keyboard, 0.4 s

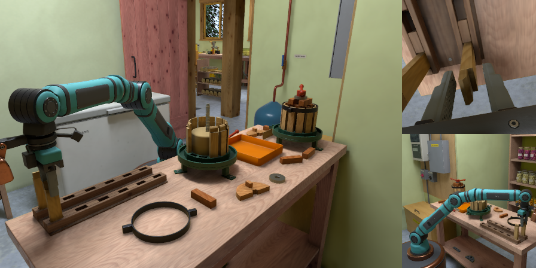R -396 378 661, 0 100 0, 74 0 -68, 34. Base. Camera 500, 0 32 95, 100 0 0

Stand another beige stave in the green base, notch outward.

> r2 x34
